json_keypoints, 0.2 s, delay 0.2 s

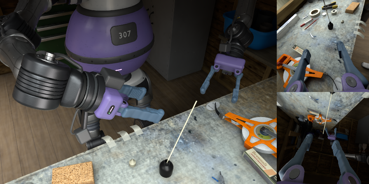R 677 -190 291, 4 84 -54, -100 4 0, 60. L 602 111 149, 46 -68 -57, -83 -56 0, 80. Camera 990 -374 618, -69 36 -63, 47 88 0
{"right": {"points": [672.1, -290.7, 355.9, 716.6, -191.5, 291.3, 636.7, -188.0, 291.2]}, "left": {"points": [546.8, 192.7, 217.0, 561.0, 83.3, 148.4, 643.5, 139.1, 148.7]}}

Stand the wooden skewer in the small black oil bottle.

{"done": true}
